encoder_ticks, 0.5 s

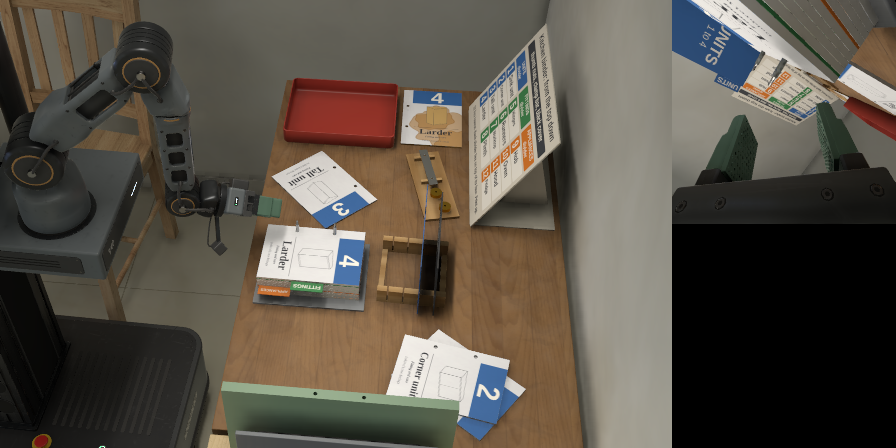R joints -9 41 140 -5 -71 -46, 487 87 112, 91 24 -35, -42 61 -67, 57. Torso joints 520. Base. Camera 775 -1217 1464, -8 68 -73, 99 12 0
1941,2520,3644,1987,1235,1525,57,520,0,0,2048

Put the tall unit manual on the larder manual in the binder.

1888,2433,3494,1883,1706,2062,82,520,0,0,2048
